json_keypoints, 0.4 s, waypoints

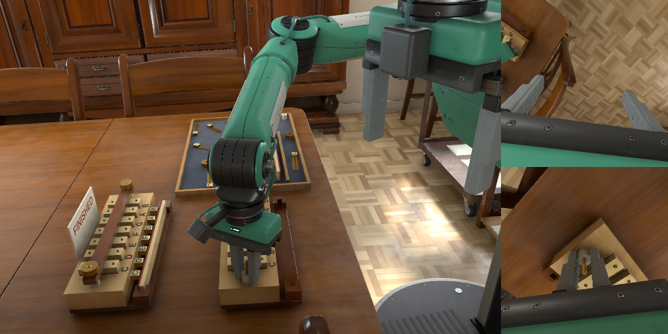R 626 168 65, 1 0 -100, 79 -61 0, 16. L 483 400 388, 0 0 -100, -33 94 0, 110. Base. Camera 685 733 576, -12 -87 -48, -98 17 -6
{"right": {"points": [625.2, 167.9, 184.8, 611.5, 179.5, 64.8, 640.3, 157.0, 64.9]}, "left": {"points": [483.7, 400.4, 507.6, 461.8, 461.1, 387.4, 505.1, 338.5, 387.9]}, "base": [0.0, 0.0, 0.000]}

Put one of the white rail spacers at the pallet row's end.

{"right": {"points": [624.9, 168.0, 183.9, 605.4, 184.1, 63.8, 646.0, 152.5, 64.0]}, "base": [0.1, -0.1, 0.000]}
